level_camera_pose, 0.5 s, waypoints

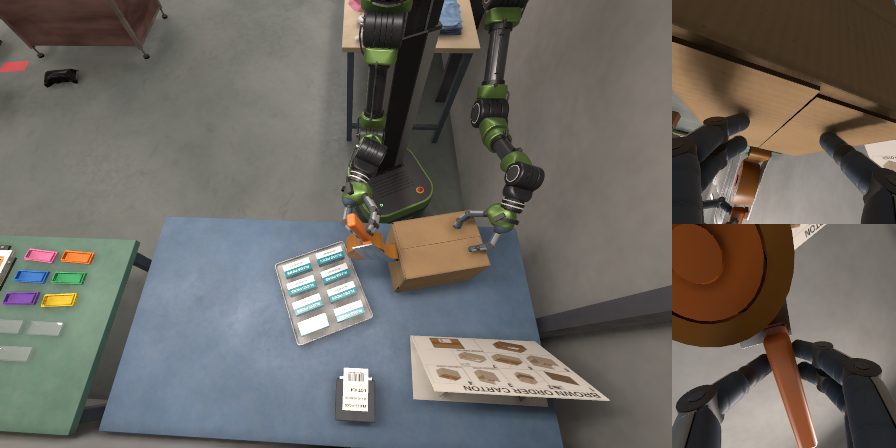R 55 748 327, 15 -1 -99, 84 -52 13, 16, tips 0 -17 144, 12 14 147, -12 18 146. L 389 902 371, -69 69 -23, 39 9 -91, 65, tips 0 42 146, 12 -39 147, -12 -41 146. Base. Camera 1910, -2 91 42, 100 3 0
R514687332515499401584448513016t500500500i500500500m500500500 L597725343431569477539509409065t500500500i500500500m500500500 B500500500

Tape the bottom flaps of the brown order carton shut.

R541679336516497401598510515002t500522490i500487495m500479490 L597729343432570479539510409078t500507500i500490501
